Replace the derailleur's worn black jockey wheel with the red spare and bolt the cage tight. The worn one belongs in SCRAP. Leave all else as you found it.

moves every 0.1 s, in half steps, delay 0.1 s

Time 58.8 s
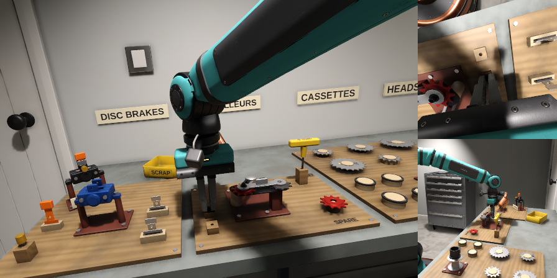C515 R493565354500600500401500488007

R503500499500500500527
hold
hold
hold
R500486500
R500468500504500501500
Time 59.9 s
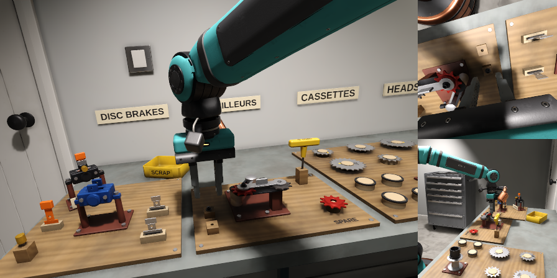C515 R494555355499600506401500488034

R609452486531500503500
R618468485530500505500
R618482485528500504500
R598498493525500502500
R567520503
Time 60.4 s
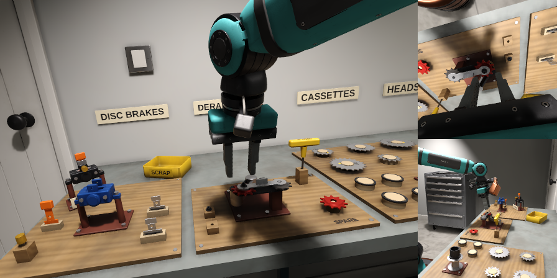C515 R512545353496597525401499488034

R535534510
R515538512504500499500
R505528508
hold
hold
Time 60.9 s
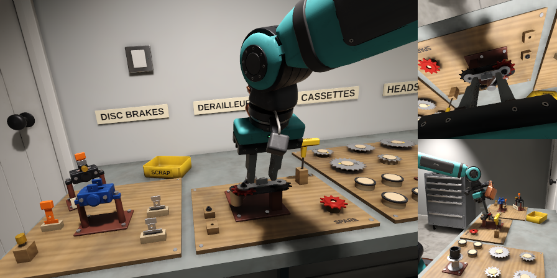C515 R521551354496595532401500488034

hold
hold
R501498498500500500466
hold
hold
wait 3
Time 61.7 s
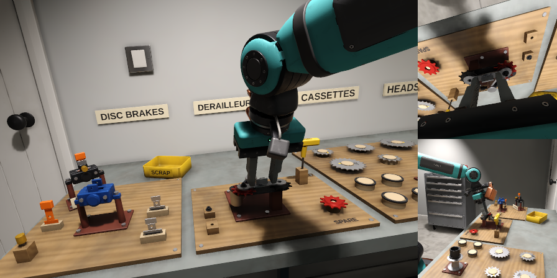C515 R521551354496595532401500488023

hold
R500498500501500496500
R500496500500500494500
R498496499501500492500
R499496497501502492500
R499496496502508494500
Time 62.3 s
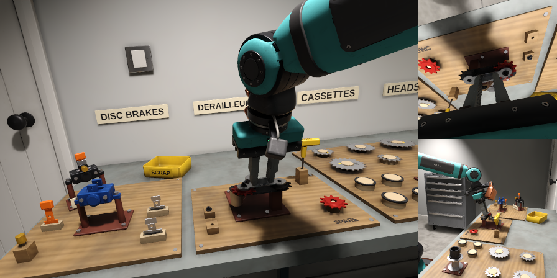C515 R521551354498595533401502488023

R500498494501516496500
R502498490501528498500
R501498485500536500500
R502498484500544500500
R500498483500548500500
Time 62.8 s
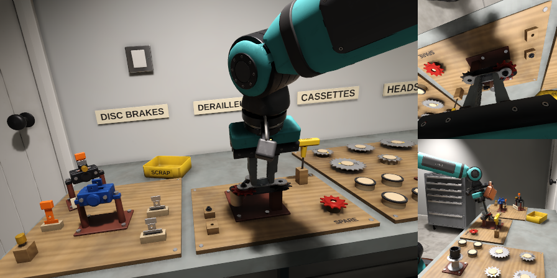C515 R521551353505594533400505502023

R499500480499552502500
R499500480500552506500
R496502482502554507500
R496502482502552507500
R495500483502552505500
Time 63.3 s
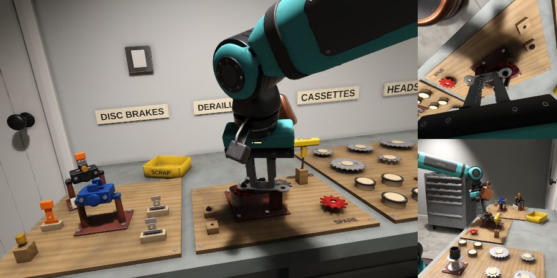C515 R520551350513594530405502532023

R495500485502548505500
R494500487503540503500
R495500490501530503500
R498498493501518503500
R499498496
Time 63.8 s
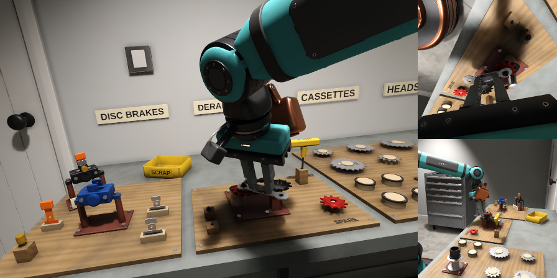C515 R519551348518594528419499558023

hold
hold
hold
R501498498500500500511
hold
hold
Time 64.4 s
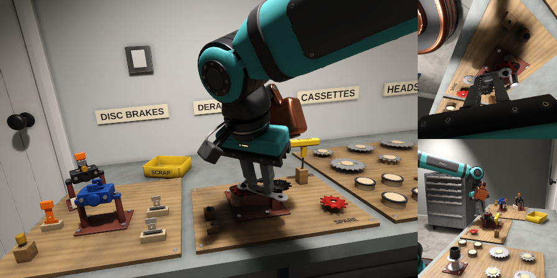C515 R519551347519595527421498562034

hold
R501496498
R498480493500498500500
R499462491500492500500
R511458500496464501500
R530466511494434500500
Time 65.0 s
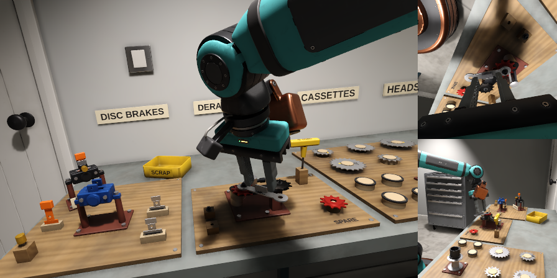C515 R519548347518595527420498560034

R547482523494410500500
R557494531498398499500
R555500530500404500500
R546502527503418499500
R534500519504442499500
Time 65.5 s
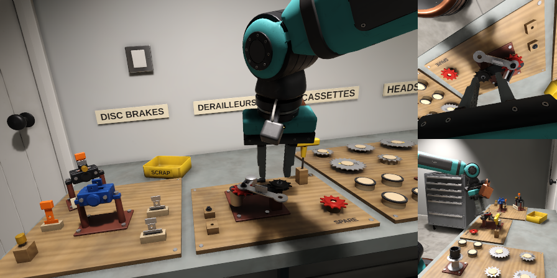C515 R528546352500596529400500503034

R520498509504466499500
R509498503
hold
hold
hold
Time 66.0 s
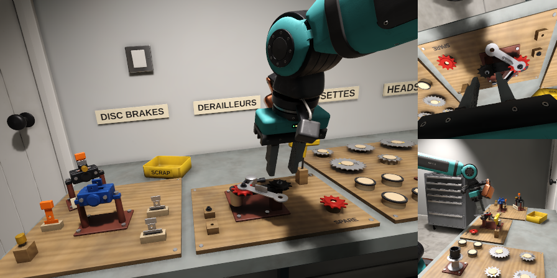C515 R530546353496595531401500488034

R501500498500500500526
R499512502
R500524506
R499532508
R500536511
R501532509
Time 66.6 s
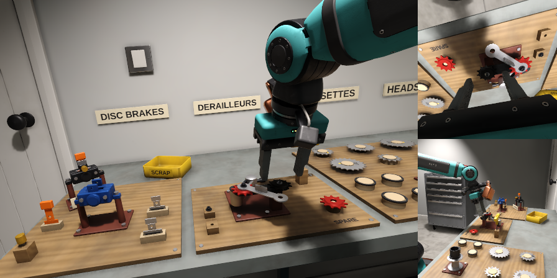C515 R530550354496595531401500488060

R499528508
hold
R499508502
hold
hold
